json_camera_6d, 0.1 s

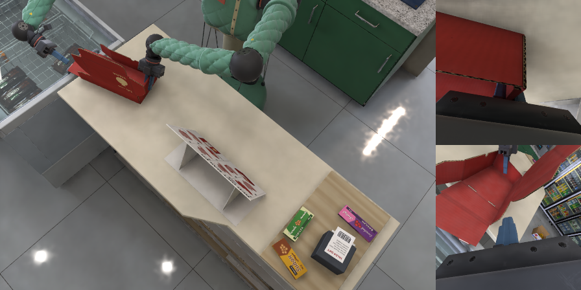R -678 -375 1674, 78 57 27, 12 30 -95, 0. L -323 -270 1734, -27 79 55, 90 40 -14, 9. Base. Camera 1499, 5 -43 -90
{"right": {"position": [-0.678, -0.375, 1.674], "rotation": [0.619, -0.768, -0.163, 0.118, 0.296, -0.948], "gripper": 0.000}, "left": {"position": [-0.323, -0.270, 1.734], "rotation": [0.334, -0.456, 0.825, 0.904, 0.402, -0.144], "gripper": 0.009}, "base": [0.000, 0.000, 0.000]}

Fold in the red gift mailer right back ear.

{"right": {"position": [-0.682, -0.373, 1.679], "rotation": [0.641, -0.767, -0.034, 0.213, 0.220, -0.952], "gripper": 0.000}, "left": {"position": [-0.322, -0.270, 1.734], "rotation": [0.336, -0.456, 0.824, 0.904, 0.402, -0.146], "gripper": 0.000}, "base": [0.000, 0.000, 0.000]}
